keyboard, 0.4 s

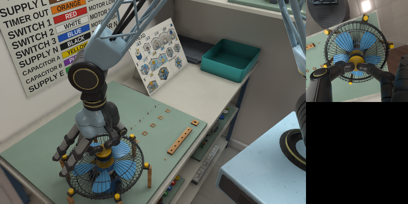R -142 564 474, -1 100 0, -84 -1 -54, 4, tips 0 -18 158, 30 123 159, 0 9 160, -30 125 157. Base. Camera 763, 1 63 78, 100 -2 0

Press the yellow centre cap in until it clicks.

> f9 w1 x4 thumb 0 4 0
